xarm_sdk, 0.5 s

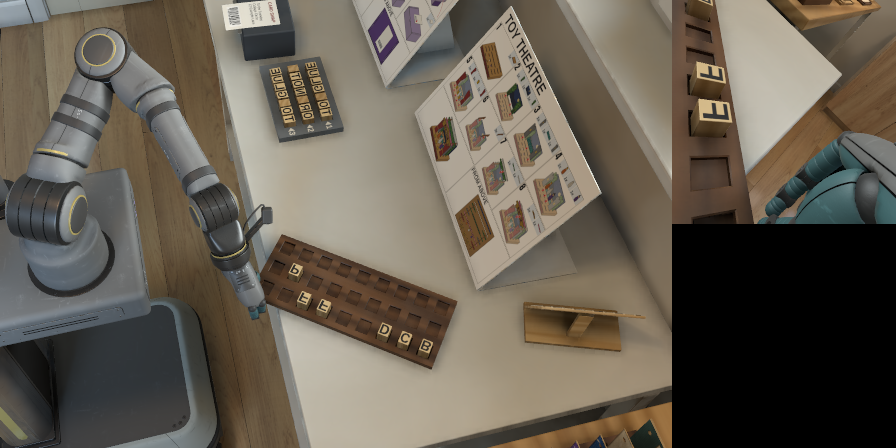R 359 -158 15, 11 13 -99, 8 -99 -12, 0, tips 13 32 104, 14 47 105, 5 37 62. Base. Camera 290 -796 1255, 16 52 -84, 97 -26 3
arm.set_servo_cartesian([358.8, -158.1, 15.4, -173.0, -6.9, 3.9])
arm.set_gripper_position(0)
arm.move_thumb(12.6, 31.8, 104.4)
arm.move_index(13.7, 46.8, 105.2)
arm.move_middle(5.2, 36.5, 62.3)
base.move(0.0, 0.0, 0.0)

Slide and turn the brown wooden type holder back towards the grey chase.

arm.set_servo_cartesian([395.9, -83.3, 15.3, -173.2, -6.9, -10.8])
arm.move_thumb(13.3, 29.9, 105.0)
arm.move_index(13.1, 47.3, 105.5)
arm.move_middle(5.2, 36.8, 61.9)
